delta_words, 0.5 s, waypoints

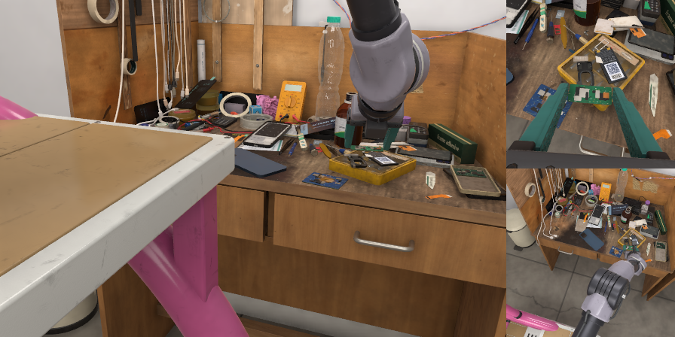R 218 257 836, 11 68 72, 99 0 -15, 59. Camera 1101, 0 35 94, 100 -1 0

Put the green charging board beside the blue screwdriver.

R left 90 down 11 away 80 ccw 5 close 6
